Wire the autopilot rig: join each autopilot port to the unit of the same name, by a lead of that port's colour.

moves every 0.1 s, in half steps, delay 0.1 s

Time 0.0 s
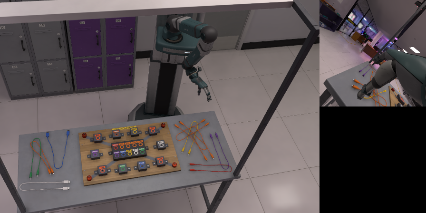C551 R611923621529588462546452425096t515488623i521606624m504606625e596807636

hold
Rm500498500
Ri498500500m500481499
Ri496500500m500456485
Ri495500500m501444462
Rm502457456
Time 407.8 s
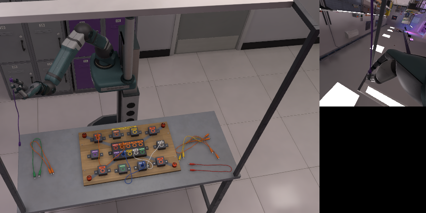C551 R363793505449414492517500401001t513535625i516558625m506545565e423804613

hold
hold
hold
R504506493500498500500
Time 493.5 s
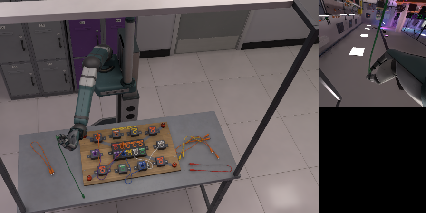C551 R417826456452417471552500415001t513535624i516558625m506545565e437829578

R429506491501510498500
R432510490502508497500
R450524494504502493500
R471540502506496490500
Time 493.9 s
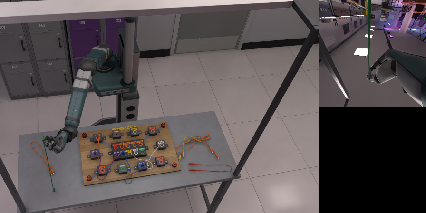C551 R403828454450418473547500411001t513535624i516558625m506545565e431834576

R499554509509490484500
R519560516511486481500
R536558521515484479500
R545552526519482476500t501507498i501493498
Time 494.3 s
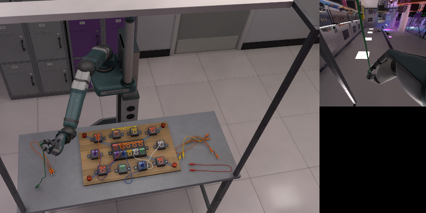C551 R401839455444425465552501415001t513535624i516558625m506545565e431833576

R550544529521482475500t501508497i501492497m500500499
R554540531521482475500t501510497i501490497
R555540530522482474500t501511497i502489496m500500498
R553540529524484475500t501512497i502488496
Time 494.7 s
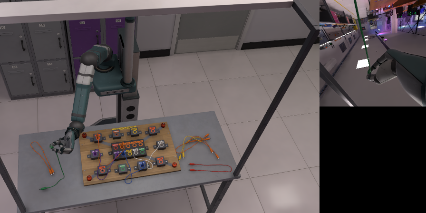C551 R411850460438442447564503423001t513535624i516557625m506545564e435823582

R553538529524484475500t501513496
R550536529525486473500
R548534528525486473500
R547530527525488473500t502512496
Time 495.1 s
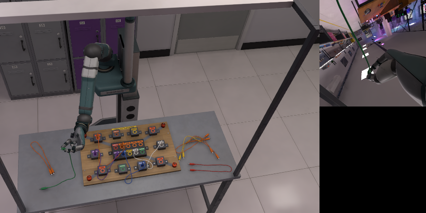C551 R422859465437465431573503432000t513536624i516557625m506545563e439814589

R542528527525490473500
R539526525525492473500
R534526525528494472500t502510497i501489496
R534524525528494472500t502508498i501491497
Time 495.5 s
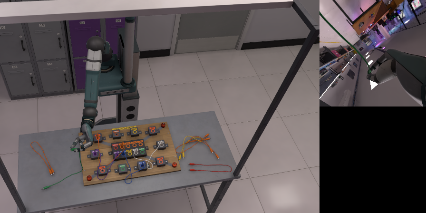C551 R431866471438490422578500438000t513536624i516557625m506545563e442808595

R533522524528496472500t502510497i501489496
R530520520528498472500t502509497i502491496
R528520519528500472500t502511496i502490496
R528520519528502472500t502509497i502491497
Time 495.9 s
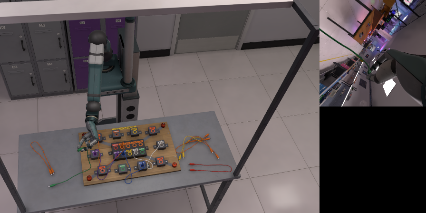C551 R438872476441519421580496440000t513535624i516557625m506545563e444803601

R528518519529502475500t502508498i501492498
R527520518529504475500t501505499i500495499
R526520515530506473500m500500501
R527520513530508473500m500500502
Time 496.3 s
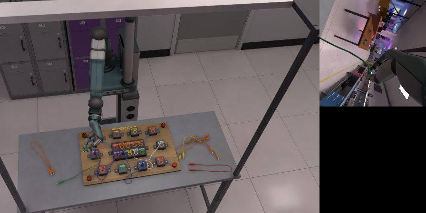C551 R443878480446545429578494437001t513535624i516557625m506545563e445801605

R528520512529508475500t501506498i501494497
R528522512528510477500i501494498
R528524512527512474500
R527524509525514473500
